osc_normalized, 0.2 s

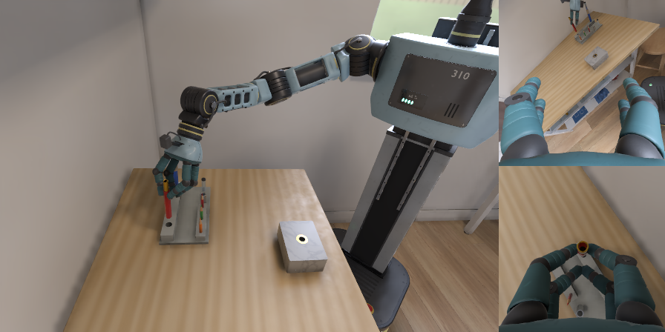R 691 -349 127, 53 16 -83, 29 -96 1, 7, tips 19 -11 131, 19 13 131, -19 5 130, -19 -6 130. L 407 237 320, 42 -70 -57, -88 -18 -43, 112, tips 19 66 131, 19 -66 131, -19 -66 131, -19 66 131. Base. Camera 957 97 551, -64 -52 -56, -67 74 8

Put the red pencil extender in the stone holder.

[-0.121, 0.141, 0.125, 0.000, 0.000, 0.000, 1.00, 0.000, 0.000, 0.000, 0.000, 0.000, 0.000, 0.000, 0.000, 0.000, 0.000, 0.000, 0.000, 0.000, 0.000, 0.000, 0.000, 0.000, 0.000, -1.00, 0.000, 0.000, 0.000, 0.000, 0.000, 0.000, 0.000, 0.000, 0.000, 0.000, 0.000, 0.000, 0.000, 0.000, 0.000]
